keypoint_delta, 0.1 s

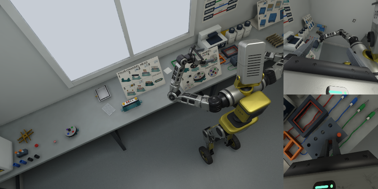R 779 1545 1337, 10 86 51, 98 0 -19, 11. L 311 1070 983, 90 25 36, 38 -3 -93, 110. Base. Camera 1629, -12 83 54, 99 15 0

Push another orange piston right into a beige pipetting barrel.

R500494500511500498489500502 B500500500
